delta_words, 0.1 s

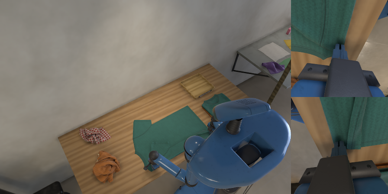R 527 1924 1170, 0 100 1, -52 -1 85, 4. L 7 1924 847, 0 100 0, 53 0 -85, 4. Base. Camera 2741, -2 77 64, 100 3 0

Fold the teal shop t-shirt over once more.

R right 6 down 2 near 11 tipaway 0 open 3 L right 7 down 3 near 11 tipaway 0 open 3 B500500500
